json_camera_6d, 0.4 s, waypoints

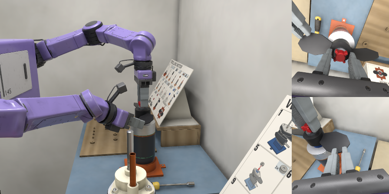R -25 88 830, 66 30 68, 66 20 -73, 12. L -11 18 926, 0 97 26, -21 -25 94, 42. Base. Camera 535, 0 -97 -26
{"right": {"position": [-0.025, 0.088, 0.830], "rotation": [0.352, -0.933, 0.068, 0.660, 0.196, -0.725], "gripper": 0.012}, "left": {"position": [-0.011, 0.018, 0.926], "rotation": [-0.978, 0.052, -0.202, -0.208, -0.255, 0.944], "gripper": 0.042}, "base": [0.000, 0.000, 0.000]}

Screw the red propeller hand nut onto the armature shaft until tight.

{"right": {"position": [-0.025, 0.088, 0.830], "rotation": [0.352, -0.933, 0.068, 0.660, 0.196, -0.725], "gripper": 0.012}, "left": {"position": [-0.011, 0.018, 0.925], "rotation": [-0.571, 0.214, -0.792, -0.821, -0.147, 0.552], "gripper": 0.044}, "base": [0.000, 0.000, 0.000]}
